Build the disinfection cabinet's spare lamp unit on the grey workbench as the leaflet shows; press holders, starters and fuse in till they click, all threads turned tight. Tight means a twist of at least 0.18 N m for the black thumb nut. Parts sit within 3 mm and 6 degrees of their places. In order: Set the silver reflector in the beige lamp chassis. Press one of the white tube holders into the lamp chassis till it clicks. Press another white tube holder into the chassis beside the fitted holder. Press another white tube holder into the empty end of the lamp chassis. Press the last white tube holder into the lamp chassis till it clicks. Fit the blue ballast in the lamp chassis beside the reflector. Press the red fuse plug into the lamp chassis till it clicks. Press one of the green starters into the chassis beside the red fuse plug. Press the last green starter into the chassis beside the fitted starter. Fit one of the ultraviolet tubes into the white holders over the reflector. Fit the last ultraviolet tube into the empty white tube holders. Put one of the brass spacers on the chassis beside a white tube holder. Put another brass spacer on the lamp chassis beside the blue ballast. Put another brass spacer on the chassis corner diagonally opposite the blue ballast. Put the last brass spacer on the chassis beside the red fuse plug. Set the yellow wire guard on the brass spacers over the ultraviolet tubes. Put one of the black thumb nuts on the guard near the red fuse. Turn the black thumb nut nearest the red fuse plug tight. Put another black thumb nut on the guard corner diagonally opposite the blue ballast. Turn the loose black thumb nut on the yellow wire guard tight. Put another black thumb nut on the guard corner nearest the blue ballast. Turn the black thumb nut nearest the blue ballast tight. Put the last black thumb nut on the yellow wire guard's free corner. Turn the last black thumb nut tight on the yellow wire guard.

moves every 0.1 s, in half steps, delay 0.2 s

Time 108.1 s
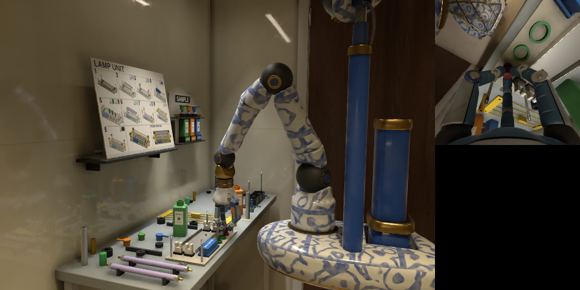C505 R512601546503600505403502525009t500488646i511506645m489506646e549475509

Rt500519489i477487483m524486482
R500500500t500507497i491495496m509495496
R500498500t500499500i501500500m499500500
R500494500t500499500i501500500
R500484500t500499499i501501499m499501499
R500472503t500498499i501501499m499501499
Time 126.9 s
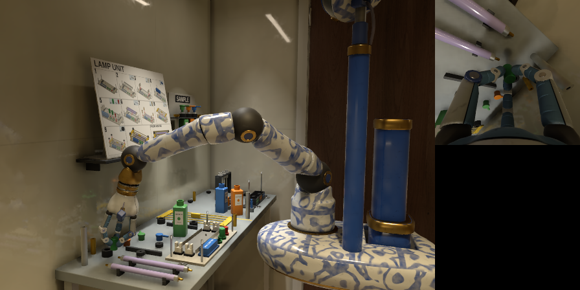C505 R433594491475597505408475529014t500487646i515508645m486508646e524509479

R606488552501472493500t500527481i466482472m534480470
R608492553503470492500
R605496553503470492500
R603500555503468492500e550448549
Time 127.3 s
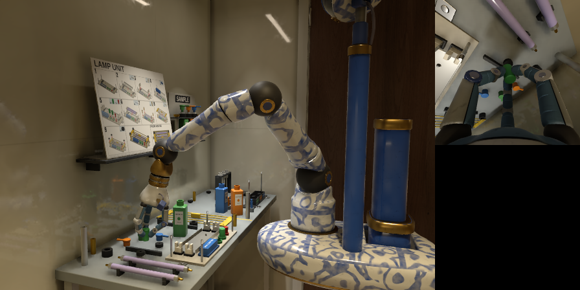C505 R454590502477597501403477511014t500488645i514508645m486508645e536491485

R602502556503468492500e547454552
R603504555501466493500e550456558
R603504555501464493500
R602506553501464496500
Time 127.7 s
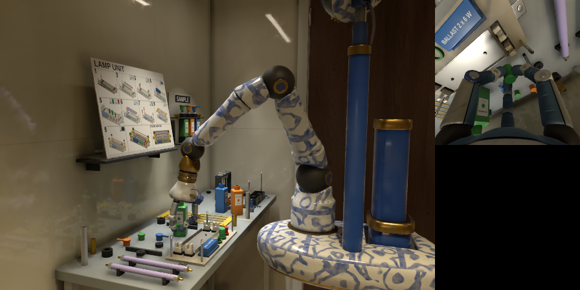C505 R476591513482598498402482488014t500488645i514508645m486508645e548479497

R598510552503466497500
R588514545503470497500
R571518536501474499500
R545528525501484499500
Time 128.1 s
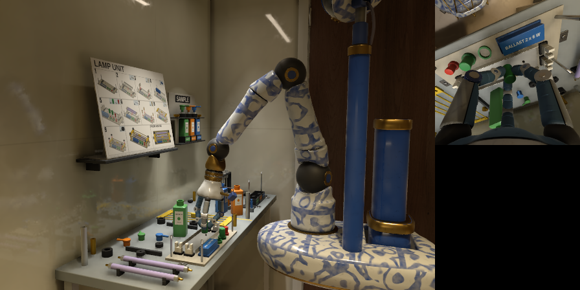C505 R497592523485599494408484464014t500488645i514508645m486508645e559471511

R523534514501492499500
R507524504t500522486i471485479m530484477
Rt500518489i474488483m526486481
R501500501
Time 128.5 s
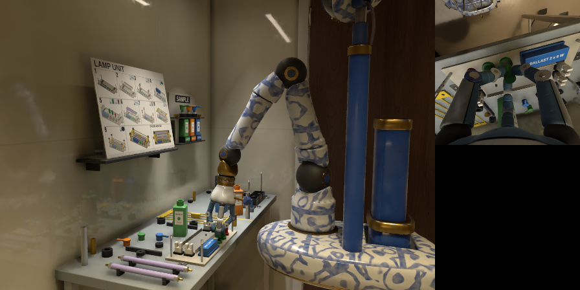C505 R506598528486599493412485454014t500488645i514508645m486508645e561470515

hold
hold
R500502500
R500506500
R500508500
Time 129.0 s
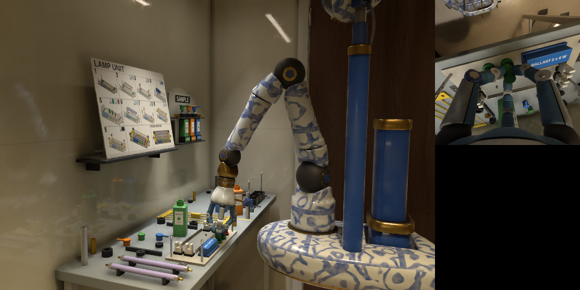C505 R506599528486599493412485454014t500488645i514508645m486509646e559470515

R500508500
R500510500
R500510500
R500508500
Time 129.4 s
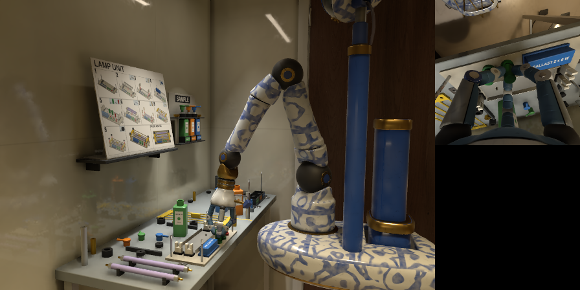C505 R506600528486599493412485454014t500488645i514508645m486509646e558471515

hold
hold
hold
R500504500
R500508500
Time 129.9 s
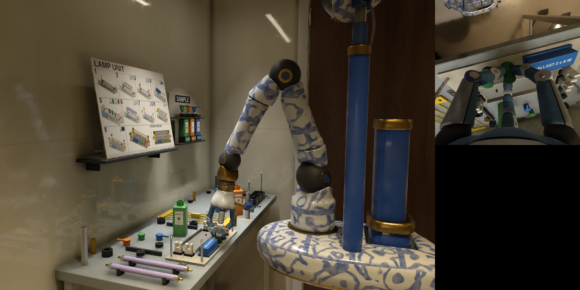C505 R506602528486599493412485454014t500488645i514508645m486509646e556471514

R500512500
R499516499t500521488i471486480m530484478
R499518499t500524484i469482476m531481475
R497520500t500527482i467480473m534479472
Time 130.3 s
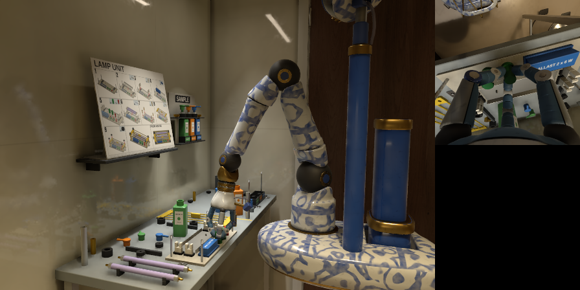C505 R506602528486599493412484454014t500488645i514509645m486509645e555472514

hold
hold
R497512500
R500506500
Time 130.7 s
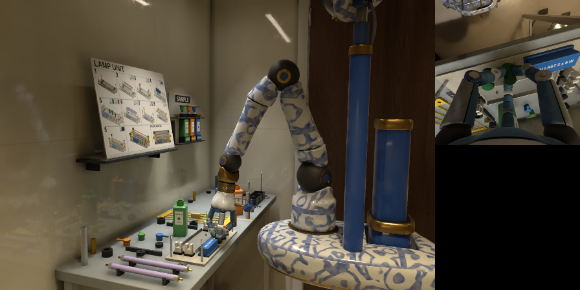C505 R506603528486599493412484455013t500489644i514509644m487509645e554472514

R500500500
R500496500
hold
R500498503t500525483i469482476m532481474
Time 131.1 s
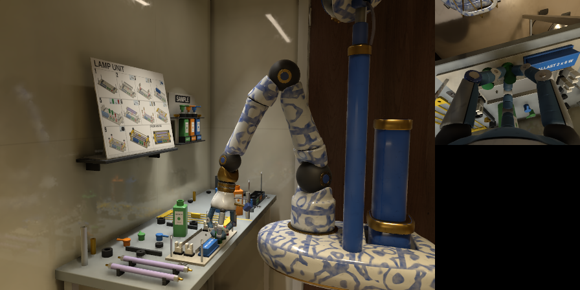C505 R506602528486599493412485454014t500488645i514508644m486509645e555472514

Rt500522486i472484480m529483478
Rt500523485i471483478m530482477
Rt500519489i476486484m525485483
Rt500507497i491495496m509494496
R501500501t500499500i500500501m499500500
R501498501t500499500i501500500m499500500
R500494500t500498499i501500499m499501499
R500486500t500498499i501500499m499501499
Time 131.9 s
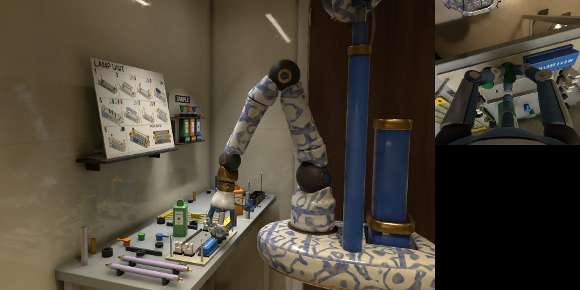C505 R506602528486599493412485454016t500487646i516509645m486509646e555472514

R499474499t500496499i502501499m498501499
R491462492499506499500t500497500m498501500
R483456480497514497500t500497500e531492494
R466462461497530494500t500496501i501501501m498500501
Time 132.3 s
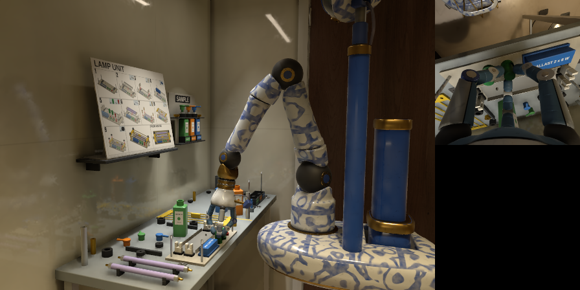C505 R506599528486599493412485454021t500484645i518510645m484511645e559471515

R449468438496546493500t500496501m498500501
R433474423494558492500t500496502
R429476415493562490500
R426478410493564490500i500500501
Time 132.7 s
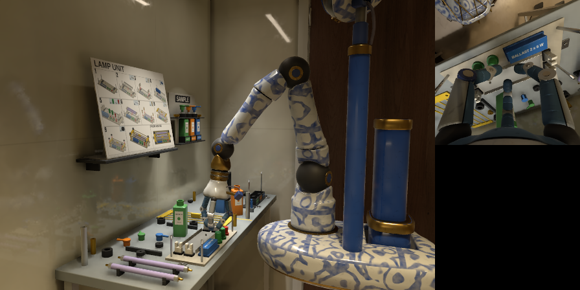C505 R499591520488599494404487474027t500480645i519511646m482511646e562470511

R425480411496566490500e463542412
R422490411496566490500e456554408
R420500413497564492500e450564414
R419514417500564492500
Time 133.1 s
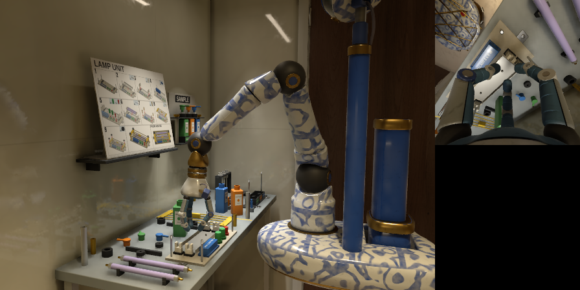C505 R484586502493600495402494520029t500477647i520511646m481511646e554477494

R422524423503562492500
R432534435503552494500
R445538451503542497500
R465542470501528499500
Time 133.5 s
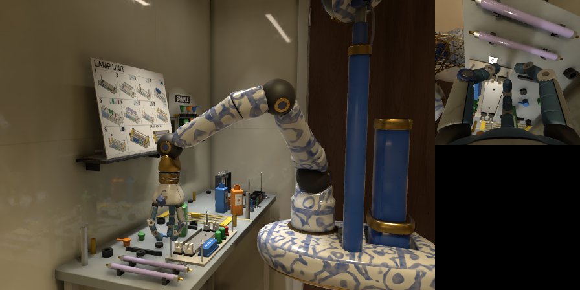C505 R467588484498600499421499561029t500477647i520511647m481511646e543492477

R482540487500514500500
R493524499
R499508501
hold
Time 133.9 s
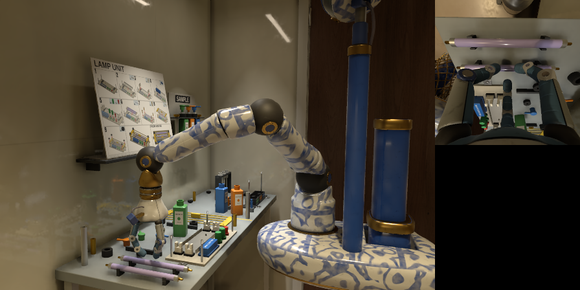C505 R459597477500600502436499577029t500477647i520511647m481511646e535504471

hold
Rt500498500i502502500m497502501
R500500500t500492500i507504500m492504501
Ri507504500m493504500
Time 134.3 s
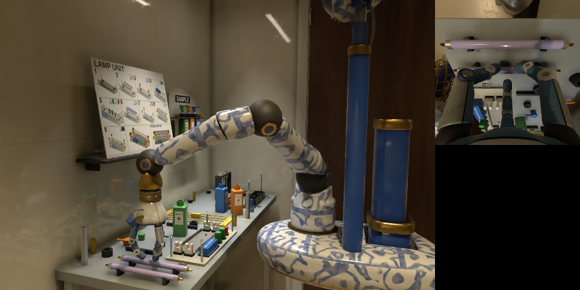C505 R459598477500600501436499577029t500477647i520511647m481511646e535504471

hold
hold
Rm499501500
R500502500
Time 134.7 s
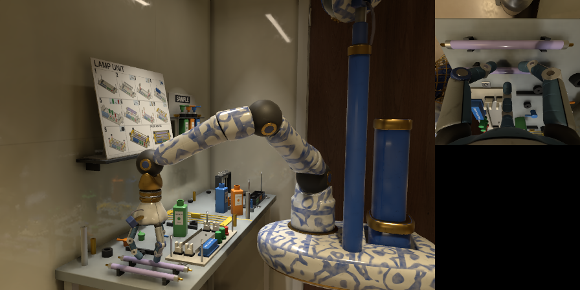C505 R459598477500600501436499577045t500469647i526515647m474515646e535504471

R500514500
R500528500
R500532500
R501526501e494516492
R501514501
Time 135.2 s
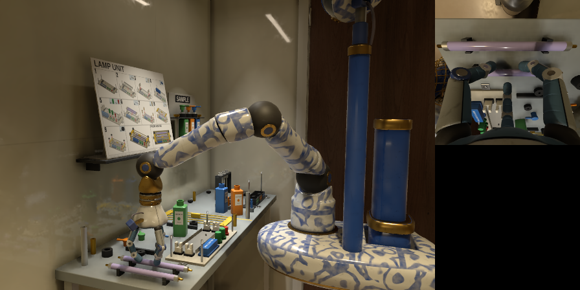C505 R459601476500600501436499577045t500469647i527515647m474515646e534505471

hold
R500500500
hold
Rt500504500i497499500m502499500
Rt500506500i495497500m504498500
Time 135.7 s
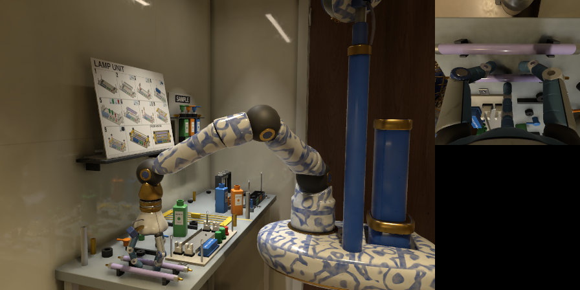C505 R459604477500600501436499577045t500469647i527515647m474515646e533508470

hold
Rt500506500i495497500m504498500
Rt500506500i495497500m504498500
Rt500506500i495497500m504498500
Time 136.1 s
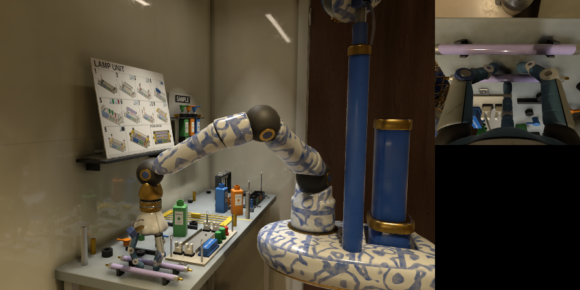C505 R459604476500600501436499577036t500475647i523513647m477514646e533508470

Rt500506500i495497500m501499500
Rt500506500i495497500m499500500
Rt500506500i495497500m499500500
Rt500506500i495497500
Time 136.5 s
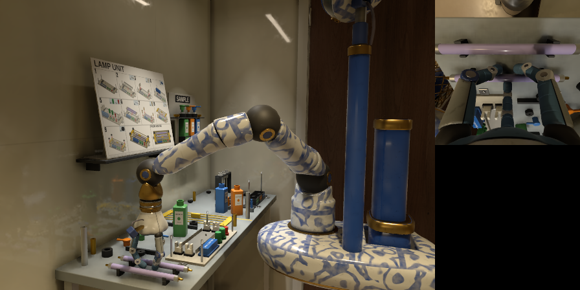C505 R459604477500600501436499577025t500482647i517510647m479513647e533508470

Rt500506500i495497500
Rt500506500i495497500
Rt500506500i495497500
Rt500506500i495497500
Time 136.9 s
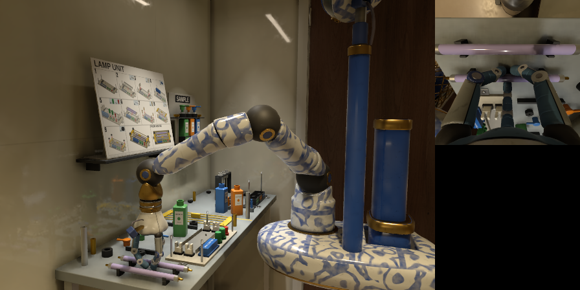C505 R459604476500600501436499577017t500490647i512507647m478513647e533508470

Rt500504499i494497499
Rt500503498i496498498m504498499
Rt500507495i492495494m510494496
Rt500511494i487492491m515491494
